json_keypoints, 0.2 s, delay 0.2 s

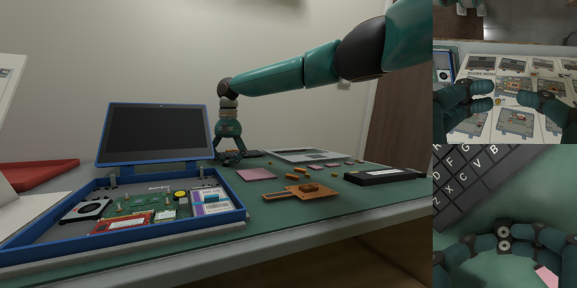R 632 -179 15, 0 0 -100, -56 -83 0, 14, tips 0 -17 129, 12 14 130, -12 14 130. L 371 342 248, 0 1 -100, 1 100 1, 24, tips 0 22 129, 12 -20 131, -12 -20 130. Base. Camera 188 -24 164, 95 -25 -18, -25 -97 0
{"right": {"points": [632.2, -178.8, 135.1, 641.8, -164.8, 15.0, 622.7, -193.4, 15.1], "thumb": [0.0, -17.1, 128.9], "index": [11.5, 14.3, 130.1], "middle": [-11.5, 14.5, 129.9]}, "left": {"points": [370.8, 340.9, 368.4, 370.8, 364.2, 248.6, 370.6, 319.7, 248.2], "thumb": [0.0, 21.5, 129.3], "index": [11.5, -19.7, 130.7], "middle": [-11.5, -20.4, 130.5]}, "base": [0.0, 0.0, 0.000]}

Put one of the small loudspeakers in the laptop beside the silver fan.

{"right": {"points": [631.9, -179.9, 157.6, 637.1, -171.8, 37.5, 626.4, -188.7, 37.6], "thumb": [0.0, -14.5, 127.7], "index": [11.5, 11.9, 129.1], "middle": [-11.5, 12.8, 129.2]}, "left": {"points": [370.7, 340.9, 368.3, 370.7, 364.1, 248.5, 370.5, 319.8, 248.1], "thumb": [0.0, 22.1, 129.3], "index": [11.5, -19.6, 130.8], "middle": [-11.5, -20.3, 130.5]}}
